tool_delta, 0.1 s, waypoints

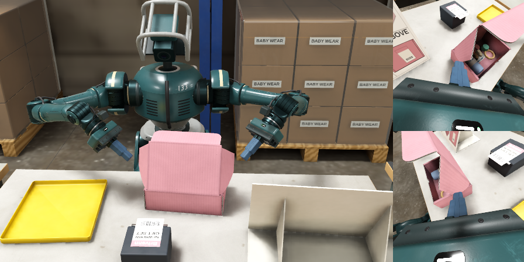R -227 669 1146, 74 59 -32, -41 2 -91, 0. L 145 658 1123, -65 61 -45, -56 2 83, 0. Base. Camera 827, -1 45 89, 100 1 0

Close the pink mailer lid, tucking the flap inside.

R512492504504502500501 L509499510497501501501 B500500500
